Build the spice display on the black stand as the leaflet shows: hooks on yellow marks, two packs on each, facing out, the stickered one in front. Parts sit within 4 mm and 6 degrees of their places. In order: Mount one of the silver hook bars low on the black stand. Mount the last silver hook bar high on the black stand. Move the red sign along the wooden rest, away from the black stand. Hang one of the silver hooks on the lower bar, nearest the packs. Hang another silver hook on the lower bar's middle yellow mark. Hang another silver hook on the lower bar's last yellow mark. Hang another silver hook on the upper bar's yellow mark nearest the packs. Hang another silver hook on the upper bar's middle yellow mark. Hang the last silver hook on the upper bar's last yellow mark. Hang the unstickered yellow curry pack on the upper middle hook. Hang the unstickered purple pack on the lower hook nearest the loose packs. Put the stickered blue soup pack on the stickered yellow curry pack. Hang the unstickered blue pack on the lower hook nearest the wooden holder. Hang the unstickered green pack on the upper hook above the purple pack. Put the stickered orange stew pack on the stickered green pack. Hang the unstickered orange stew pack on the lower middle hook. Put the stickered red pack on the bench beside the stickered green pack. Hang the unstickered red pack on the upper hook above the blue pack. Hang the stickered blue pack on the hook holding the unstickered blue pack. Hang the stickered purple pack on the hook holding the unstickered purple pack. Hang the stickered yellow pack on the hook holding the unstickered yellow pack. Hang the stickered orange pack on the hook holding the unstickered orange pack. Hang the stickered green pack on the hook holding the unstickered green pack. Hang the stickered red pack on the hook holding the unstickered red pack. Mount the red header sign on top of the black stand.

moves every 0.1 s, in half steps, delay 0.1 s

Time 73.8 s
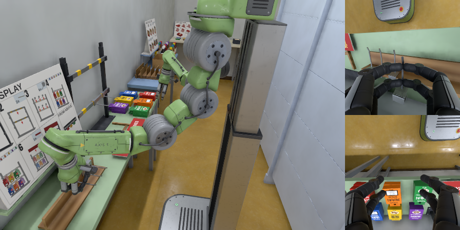C528 R486644593483599502487500401079t518452647i518547647m482547647r482453647e535598527 L423650403500594534483534407000t518507630i518493630m482493631r482508631e495599410

L506452590500500498500
L503460598
L501464601502498498500
L501464599
L501464599504498497500
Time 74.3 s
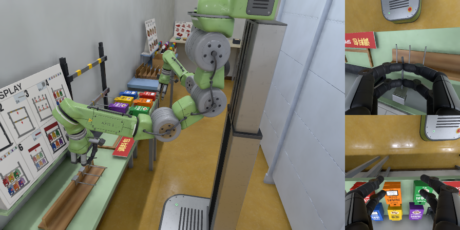C528 R486644594483599502487500401079t518452647i518547647m482547647r482453647e535598528 L424640426500594533484533407000t518507630i518493630m482493631r482508631e498596418

L501464601
L501464601502500498500
L501464599
L499464597502498498500
L495466598
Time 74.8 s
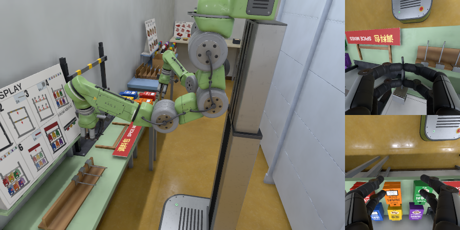C528 R486644594483599502487500401079t518452647i518547647m482547647r482453647e535598527 L423630452501594534486533407000t518507630i518493630m482493631r482508631e496591426

L487468599
L479474598
L470480593
L462486582
L466492561
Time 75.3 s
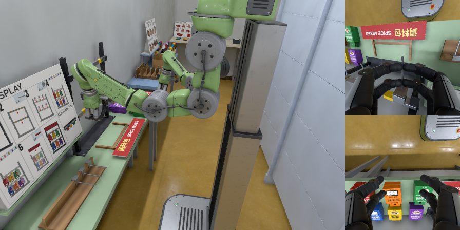C528 R486644594483599502487500401079t518452647i518547647m482547647r482453647e535598527 L418624478502594534487534407000t518507630i518493630m482493631r482508631e486586436

L473496540
L486498518500498502500
hold
hold
hold
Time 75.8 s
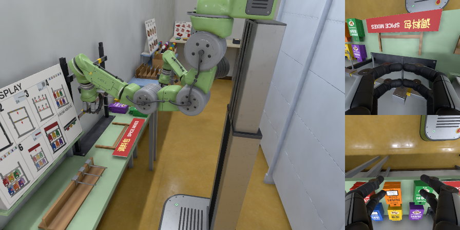C528 R486644594483599502487500401079t518452647i518547647m482547647r482453647e535598527 L413623486502594534487534407000t518507630i518493630m482493631r482508631e482584439

hold
Lt500493496i500514491r500485489
L501500496
hold
L501498496
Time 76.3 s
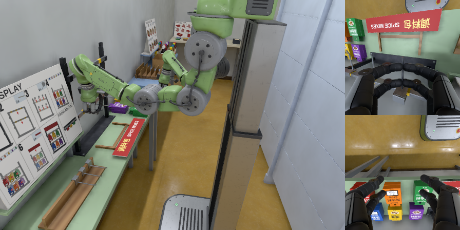C528 R486644594483599502487500401079t518452647i518547647m482547647r482453647e535598527 L413624486501594534487534407000t518508630i518493630m482493631r482508631e482584439

hold
hold
hold
L496500499502500500500
L490502499504500499500
L488502500504498499500
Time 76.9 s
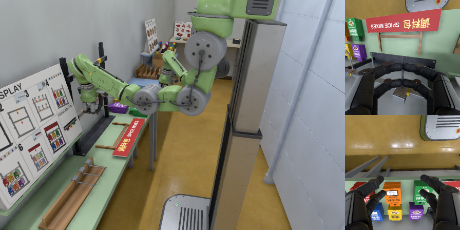C528 R486644594483599502487500401079t518452647i518547647m482547647r482453647e535598527 L412624486502594535487535407000t518508630i518493630m482493631r482508631e481584439

L488500502
L494500499
L496500499
L500502498
L502506498
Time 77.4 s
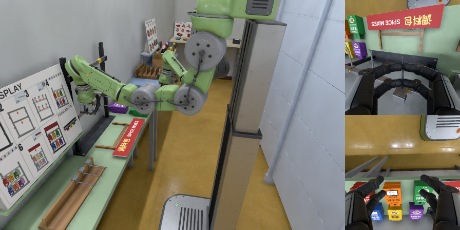C528 R486644594483599502487500401079t518452647i518547647m482547647r482453647e535598527 L409624486502593536488536407000t518508630i518493630m482493631r482508631e479584439

L502514498
L502518498
L502518498
L502514500
L502512498
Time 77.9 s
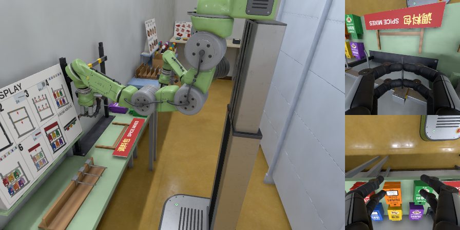C528 R486644594483599502487500401079t518452647i518547647m482547647r482453647e535598527 L409629486502593536488536407000t518508630i518493630m482493631r482508631e480586439

L502510498
hold
hold
Lt500495498i500511493m500511494r500488492
Lt500498499i500504498m500504498r500496498
